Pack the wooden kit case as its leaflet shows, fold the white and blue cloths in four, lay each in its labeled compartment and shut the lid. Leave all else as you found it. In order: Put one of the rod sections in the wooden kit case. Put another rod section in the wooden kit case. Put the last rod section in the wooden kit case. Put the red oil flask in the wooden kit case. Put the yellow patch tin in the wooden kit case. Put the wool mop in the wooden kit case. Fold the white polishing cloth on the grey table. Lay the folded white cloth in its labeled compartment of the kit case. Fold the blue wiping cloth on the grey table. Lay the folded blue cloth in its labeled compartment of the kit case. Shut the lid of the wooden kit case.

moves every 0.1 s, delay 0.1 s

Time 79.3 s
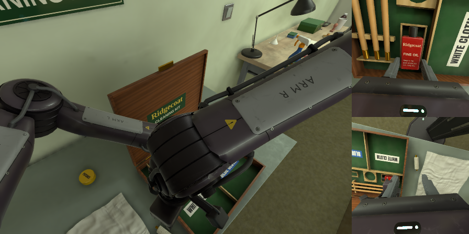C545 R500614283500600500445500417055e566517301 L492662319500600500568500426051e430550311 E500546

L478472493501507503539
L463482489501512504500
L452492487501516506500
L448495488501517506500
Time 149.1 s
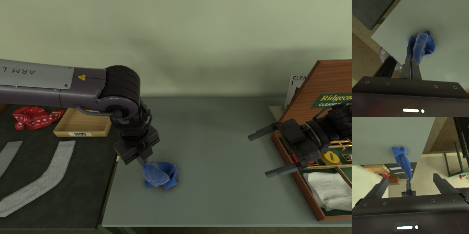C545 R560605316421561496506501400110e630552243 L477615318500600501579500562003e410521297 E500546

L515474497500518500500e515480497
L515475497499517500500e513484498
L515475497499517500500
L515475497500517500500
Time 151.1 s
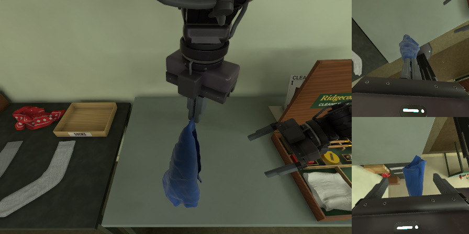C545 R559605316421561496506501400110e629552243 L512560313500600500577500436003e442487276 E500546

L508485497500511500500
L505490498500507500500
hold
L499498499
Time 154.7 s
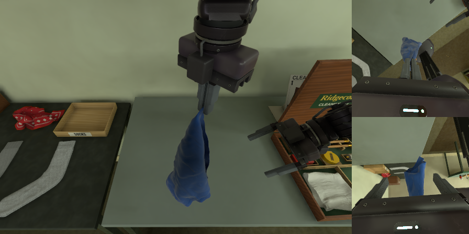C545 R559605316421561496506501400110e629552243 L515555312500600500570500428003e446485272 E500546

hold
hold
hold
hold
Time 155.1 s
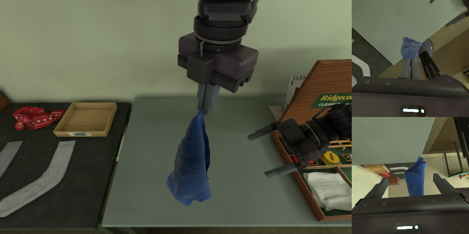C545 R559605316421561496506501400110e629552243 L515555312500600500570500428003e446485272 E500546

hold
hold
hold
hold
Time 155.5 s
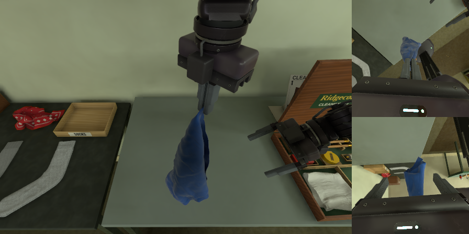C545 R559605316421561496506501400110e629552243 L515555312500600500570500428003e446485272 E500546

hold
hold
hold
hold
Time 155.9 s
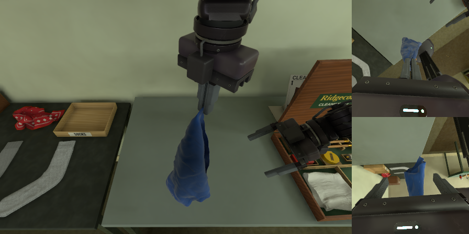C545 R559605316421561496506501400110e629552243 L515555312500600500570500428003e446485272 E500546

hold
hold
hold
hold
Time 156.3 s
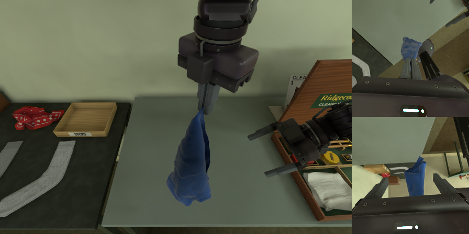C545 R559605316421561496506501400110e629552243 L515555312500600500570500428003e446485272 E500546

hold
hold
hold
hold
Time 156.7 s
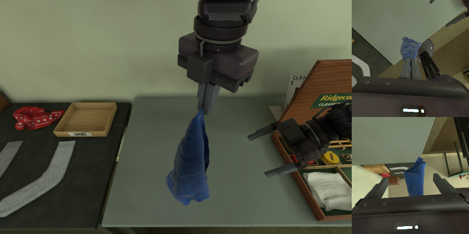C545 R559605316421561496506501400110e629552243 L515555312500600500570500428003e446485272 E500546

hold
L498499499500498500500
L498499499500494500500
L498500498500488500500e501501502
L499500498500482500500
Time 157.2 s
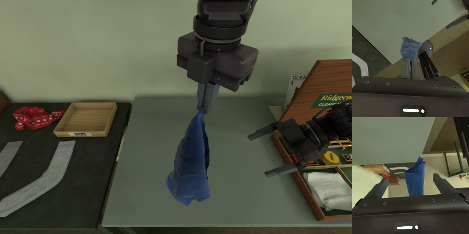C545 R559605316421561496506501400110e629552243 L515556312500600500576500435003e446485273 E500546

L499499498500476500500e502500499
L499499499501472500500
L498499499501469500500e502500499
L499500498500466499500e501500500
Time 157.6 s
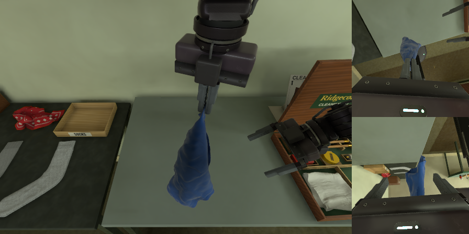C545 R559605316421561496506501400110e629552243 L515555312500600501596501472003e446485273 E500546

L498500498500465499500e502500500
L498500499500466500500
L499499499500468500500e504500500
L499499498500470500500
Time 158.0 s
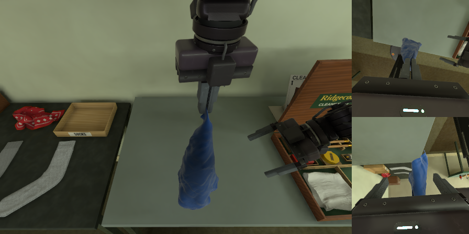C545 R559605316421561496506501400110e629552243 L515556312500600500597500523003e446485273 E500546

L498499498500474500500e502501501
L499500499500479500500e502500498
L498500499500486500500
L499499498500492500500
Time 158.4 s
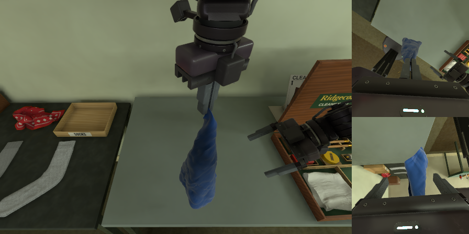C545 R559605316421561496506501400110e629552243 L515556312500600500585500553003e446485273 E500546

L499499498500496500500
hold
hold
hold
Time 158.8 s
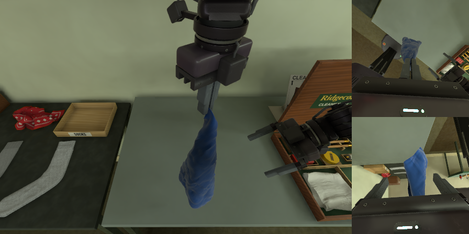C545 R559605316421561496506501400110e629552243 L515555312499600500583500556003e446485273 E500546

hold
hold
hold
hold
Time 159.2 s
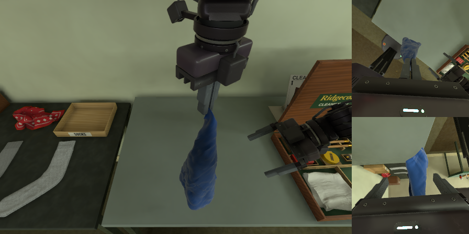C545 R559605316421561496506501400110e629552243 L515556312499600500583500555003e446485273 E500546

hold
hold
hold
hold
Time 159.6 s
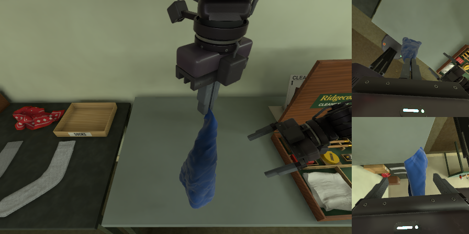C545 R559605316421561496506501400110e629552243 L515555312499600500583500555003e446485273 E500546

hold
hold
hold
hold
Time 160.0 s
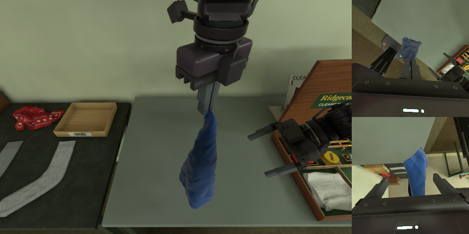C545 R559605316421561496506501400110e629552243 L515555312499600500583500555003e446485273 E500546

hold
hold
hold
hold
R490497501500499500460
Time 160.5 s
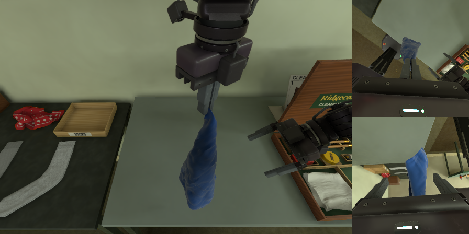C545 R559605316421561496506501400110e629552243 L515555312499600500583500555003e446485273 E500546

R480493503500498499460
R471490505500496499460
R464488506500495499460
R462488507500495498460
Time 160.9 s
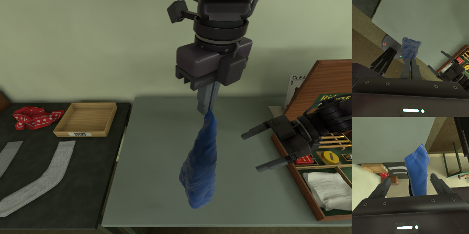C545 R550602318422562492510500401083e628552252 L515555312499600500583500555003e446485273 E500546

R462488506500495498460
R464488506500496499469
R467489506500496499500
R475491504500497500500
